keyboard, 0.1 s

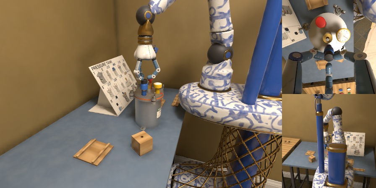R 16 210 686, -1 100 0, 45 1 -89, 26, tips 0 -22 132, 16 10 133, -19 11 132. Base. Camera 453, 0 38 93, 100 0 0

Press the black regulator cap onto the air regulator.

> d1 r18 w2 z16 thumb 0 -5 1 index 5 3 1 middle -4 3 2
